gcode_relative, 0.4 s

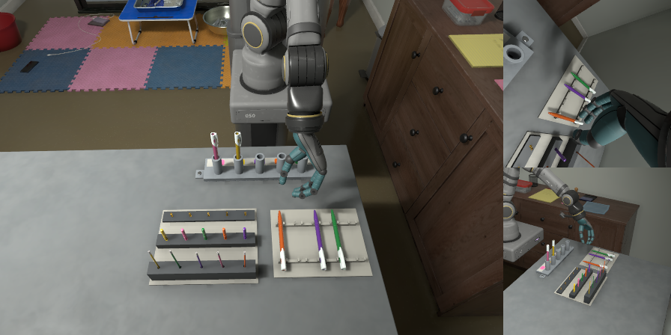R 502 37 117, 28 -54 -79, 53 78 -34, 20, tips 13 23 104, 20 55 105, 6 56 105. Base. Camera 839 -30 602, -62 -1 -79, 0 100 -2

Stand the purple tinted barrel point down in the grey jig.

G91 G1 X34.2 Y21.5 Z-19.9 A10.5 B7.8 C10.5 S20.7
